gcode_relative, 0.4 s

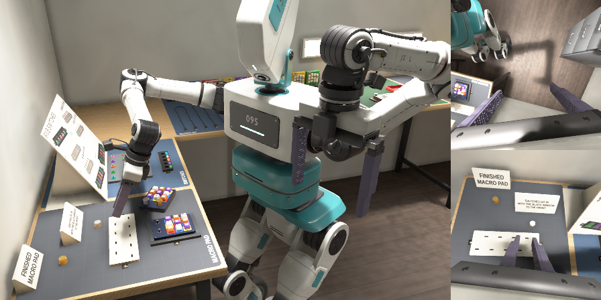R 512 -181 867, 35 -21 -91, -50 -87 1, 32. L 343 398 1126, 0 0 -100, 0 100 0, 128. Base. Camera 857 723 1492, -58 -69 -43, -76 65 -1

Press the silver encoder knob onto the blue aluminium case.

T1 G91 G1 X45.0 Y-43.4 Z-15.2 A1.9 B3.1 C-1.8 S32.0
